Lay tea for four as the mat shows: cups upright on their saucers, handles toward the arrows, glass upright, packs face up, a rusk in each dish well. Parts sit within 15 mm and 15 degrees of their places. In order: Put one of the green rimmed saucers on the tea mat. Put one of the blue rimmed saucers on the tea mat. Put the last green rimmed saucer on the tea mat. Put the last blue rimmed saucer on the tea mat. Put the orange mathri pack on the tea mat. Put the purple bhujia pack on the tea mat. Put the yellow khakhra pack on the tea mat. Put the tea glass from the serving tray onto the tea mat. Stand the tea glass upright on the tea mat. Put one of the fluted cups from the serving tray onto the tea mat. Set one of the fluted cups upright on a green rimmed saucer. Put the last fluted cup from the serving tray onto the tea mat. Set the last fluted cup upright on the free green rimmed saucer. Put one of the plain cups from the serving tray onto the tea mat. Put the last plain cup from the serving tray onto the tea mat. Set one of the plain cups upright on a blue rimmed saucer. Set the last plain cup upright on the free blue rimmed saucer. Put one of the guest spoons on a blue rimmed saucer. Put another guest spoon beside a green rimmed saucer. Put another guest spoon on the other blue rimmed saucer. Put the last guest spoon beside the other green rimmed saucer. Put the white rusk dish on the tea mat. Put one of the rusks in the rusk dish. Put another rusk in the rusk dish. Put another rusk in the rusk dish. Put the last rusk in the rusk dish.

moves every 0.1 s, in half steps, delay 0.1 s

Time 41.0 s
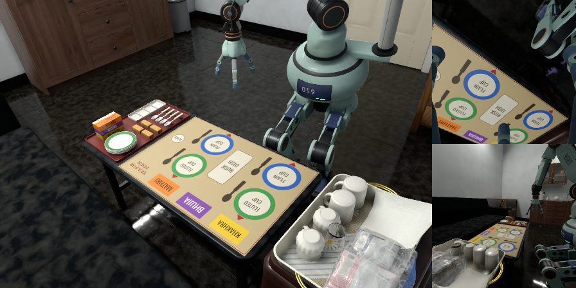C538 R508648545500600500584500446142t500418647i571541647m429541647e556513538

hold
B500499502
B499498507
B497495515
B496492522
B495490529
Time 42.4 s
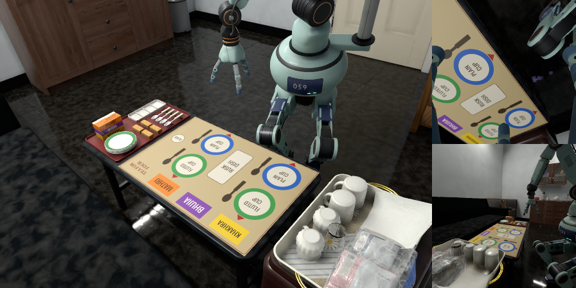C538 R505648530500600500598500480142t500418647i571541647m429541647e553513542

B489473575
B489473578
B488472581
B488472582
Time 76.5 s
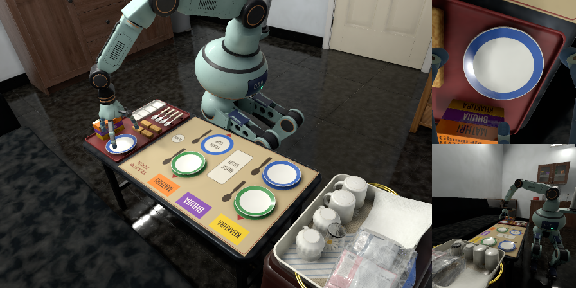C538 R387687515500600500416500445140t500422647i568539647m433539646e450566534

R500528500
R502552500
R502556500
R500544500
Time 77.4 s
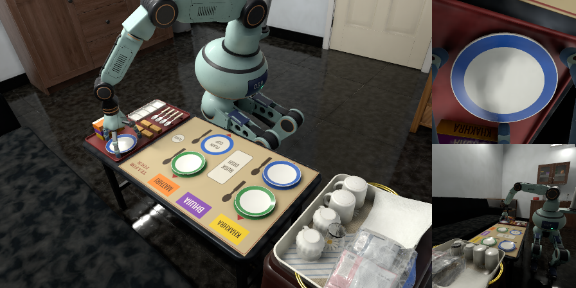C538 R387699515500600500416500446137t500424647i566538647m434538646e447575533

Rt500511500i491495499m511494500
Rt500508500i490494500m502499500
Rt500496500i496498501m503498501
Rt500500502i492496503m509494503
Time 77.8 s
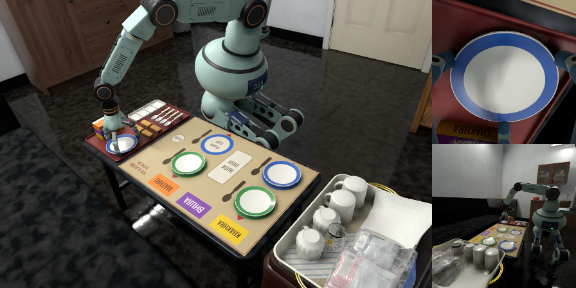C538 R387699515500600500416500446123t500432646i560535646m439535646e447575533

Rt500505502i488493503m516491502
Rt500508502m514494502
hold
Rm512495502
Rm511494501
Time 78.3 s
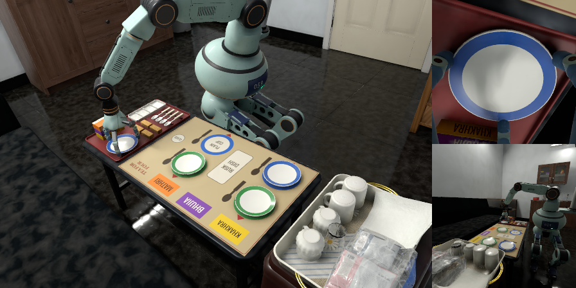C538 R387699515500600500416500446122t500429648i560534647m441533647e447575533

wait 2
R502478502
R510454500500498500500
R542450496500488500500
R578460493500478500500
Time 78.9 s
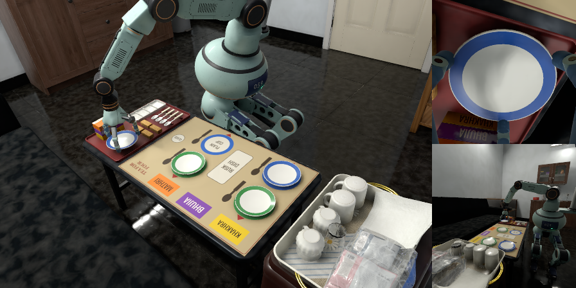C538 R391692515500600500418500442122t500429648i560534647m441533647e450567532

R604472493500472500500
R617480492502468500500i489493502
R621486492502468500500
R622490489500468498500
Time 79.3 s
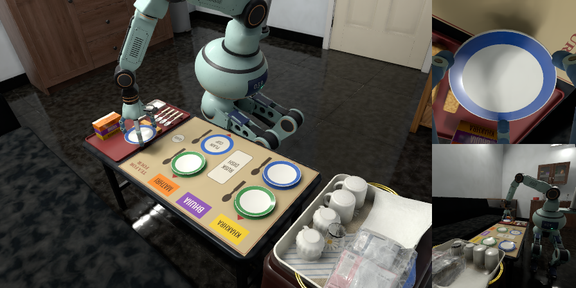C538 R420687512499600500436499423122t500429648i561533647m441533647e464552525

R622494491500468498500
R621498492502468498500
R622502491502468498500
R621508492502468498500
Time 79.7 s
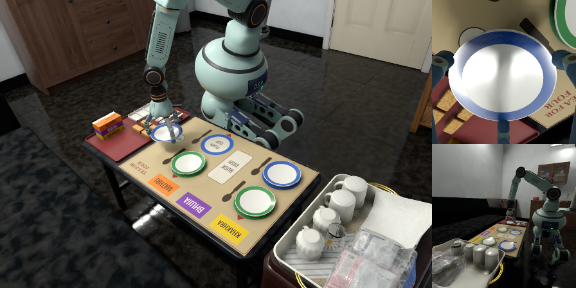C538 R443686511499600500454500411122t500429648i561533647m441533647e479544519

R621512492500466498500
R621514492500468498500
R621514492500468500500
R617518492500468500500
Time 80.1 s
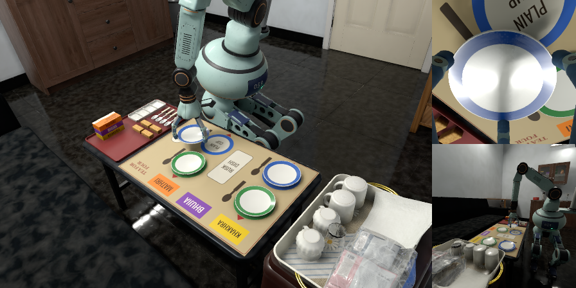C538 R470689509499600500478500403122t500429648i561533647m441533647e496543511

R593528495502474498500
R566538496502482498500
R536538497500490498500
R512530500m510493502
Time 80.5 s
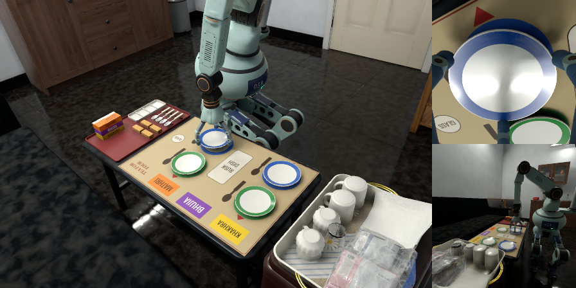C538 R485697508499600501493501400122t500429648i561533647m441533647e506549504

R500518500
hold
hold
Rt500505501i492495501m508495501
R500500500500502500500t500502500i497498500m503498500
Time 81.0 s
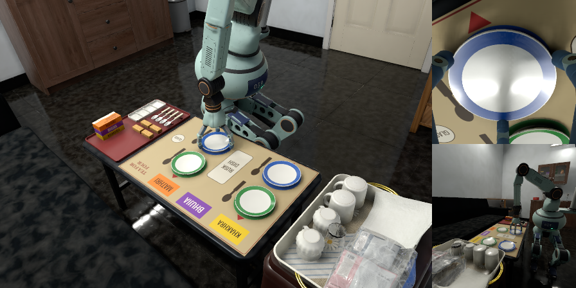C538 R485699508500600500492500400122t500429648i560533647m441532647e505551503

Rt500499500i501501500m499501500
Rt500497500i503502500m497502500
Rt500495500i504503500m496503500
Rt500494500i506504500m494505500
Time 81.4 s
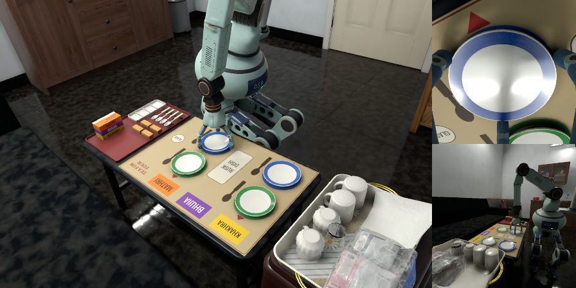C538 R485699508500600500492500400132t500424647i565535647m437535647e505551503

Ri504504500
Rt500499500m497503500
R500498500
R500484500t500501499
R498468500
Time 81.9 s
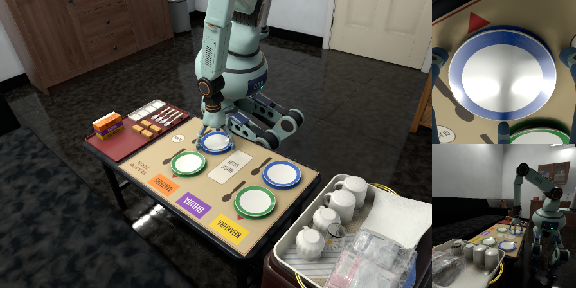C538 R485697508500600500492500400140t500422647i568539647m432539647e505549503

R498464500
R500470500
R502482500
hold
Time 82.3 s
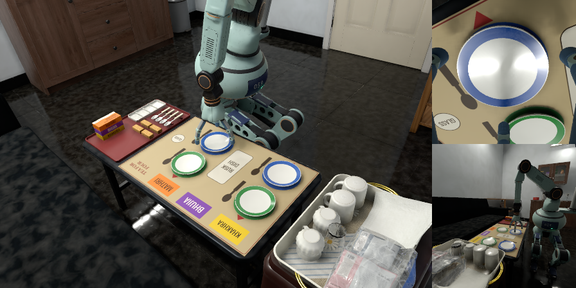C538 R485691508500600500492500400140t500422646i568539647m432539647e507543507

R500500500
hold
R498496500t500506500i495497500m505498500
R498478500t500512500i490494500m510495500
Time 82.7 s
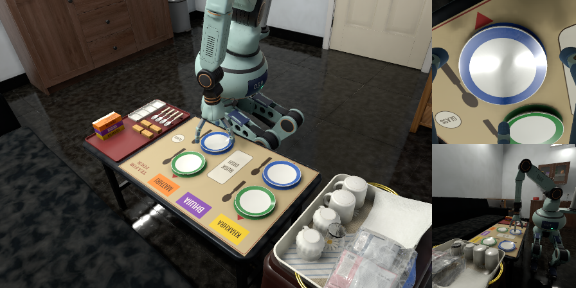C538 R485691508500600500492500400139t500423646i568539647m433539647e507543507

R491460504500498500500t500511500i490495500m510495500
R458460512500490500500t500508500i490495499m509495499
R421470521500482500500t500505500i490495499m509494499
R399482527500476500500t500504500i496498500m508495500
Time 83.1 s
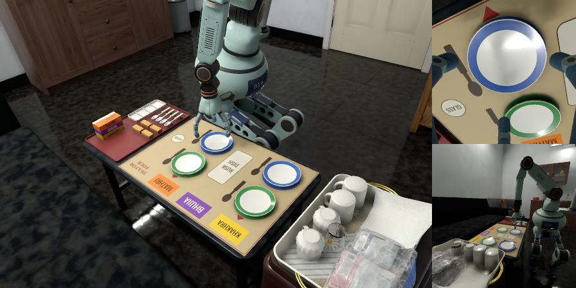C538 R479683510500600500497500400111t500436647i555532646m445532647e501536514

R390490531500474500500t500505500i495497500
R386492532500474502500t500503500i498499500m502499500
R386492532500474502500t500500501i492495500m506496500
R387490529500474502500t500502500i499499500m501500500
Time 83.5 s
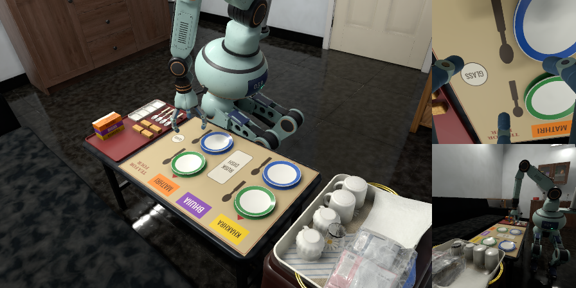C538 R451680517500600499519499402098t500440647i548528646m452528647e484537522

R386490532500474502500t500501500i498499500m501499500
R388492531502474502500t500504499i502501500m498501500
R386492530502474502500
R386492530500474502500t500502500
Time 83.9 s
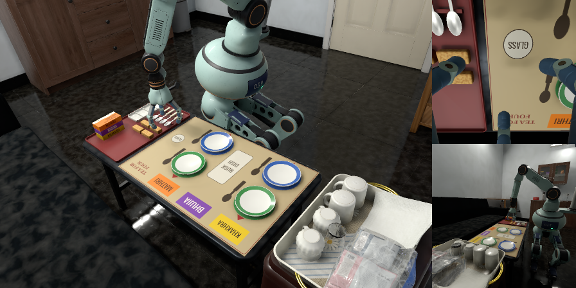C538 R429678523501600500536500407095t500443646i547527646m453527647e469540531

R388492531500474502500
R386492532500474502500
R386492532500474502500
R388490531500474502500
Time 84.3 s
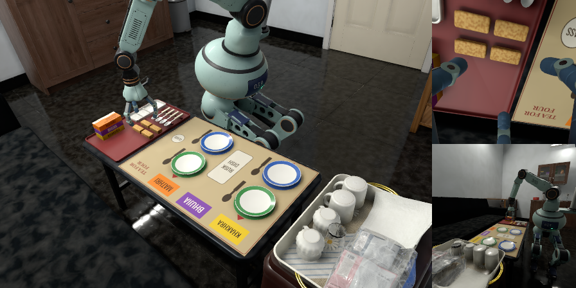C538 R403677530501600500554500416095t500444647i548528646m452528647e456547540

R389490529500474500500
R395492528500476500500
R405494526500478502500
R428494520500484502500
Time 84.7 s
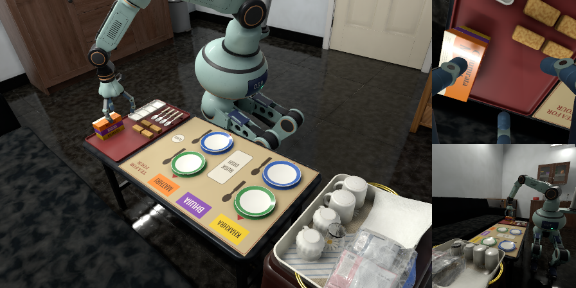C538 R380675537501600500570499428095t500444647i548528646m452528647e445558548

R454496513500490502500
R475498507
R492500501498498502500
hold
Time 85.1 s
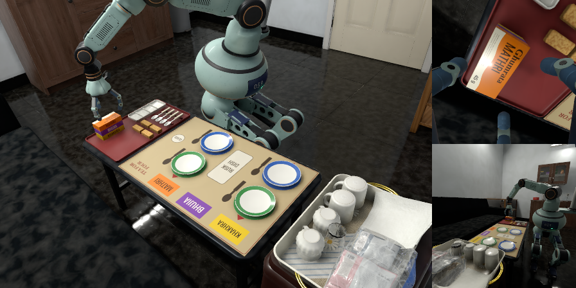C538 R371674540501600500574500433095t500444647i548528646m452528647e442563550

hold
R500528498
R500554498
R500558500500502500500
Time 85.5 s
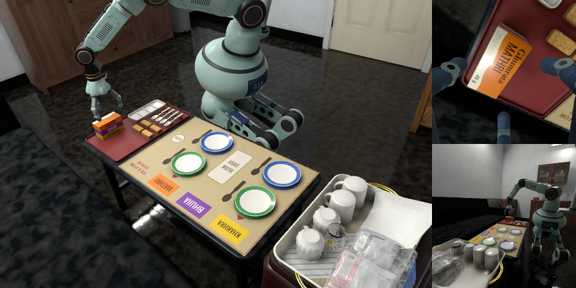C538 R371680539500600500574500433095t500444647i548528646m452528647e441566550

R500546502
R500524502
R500508500
hold
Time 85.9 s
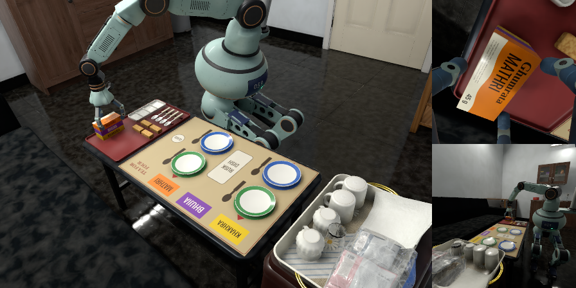C538 R371686539500600500574500433095t500444647i548528646m452528647e440571550

hold
Rt500506500i494497500m505497500
Rt500512500i489494500m510494500
Ri489494500m510494500
Rt500511500i490494500m510494500
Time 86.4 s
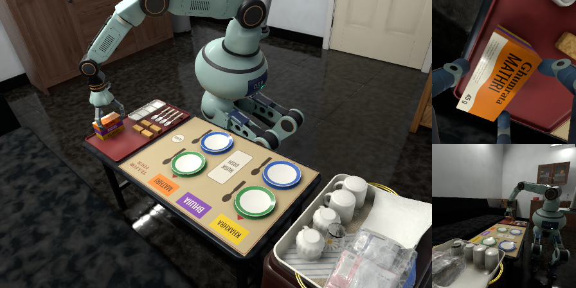C538 R371686539500600500574500433080t500452647i541524646m458524647e440571550

Rt500499500i497498500m510494500
Rt500501500i500499500m501499500
Rt500505499i496496499m502497499
Rt500509499i494495499m502497499
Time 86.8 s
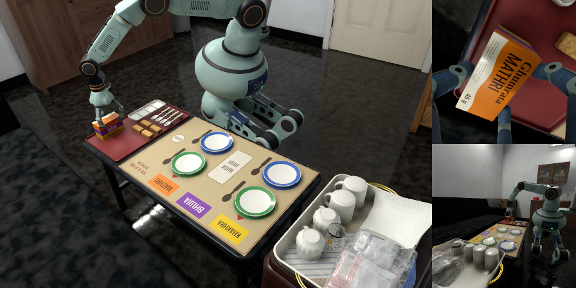C538 R371686539500600500574500433071t500454647i536522646m464522647e440571550

Rm503496499
Rt500508499i494495499m504496499
Ri495494499m504495499
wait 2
R504474497500502500500
R510454488500506500500i497493499m503495499
R534466455500522500500
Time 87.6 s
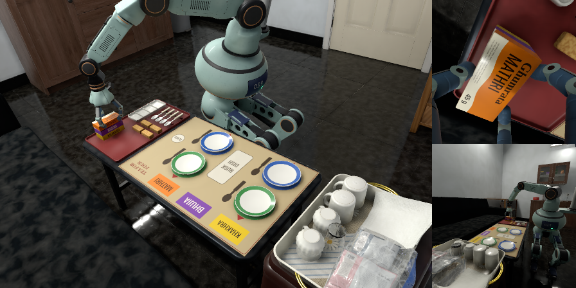C538 R372681538500600500572500431070t500454647i535522646m465521646e441566549

R558492420500540500500
R571506403500550500500
R576512398500552498500
R578514396500552498500m502495499
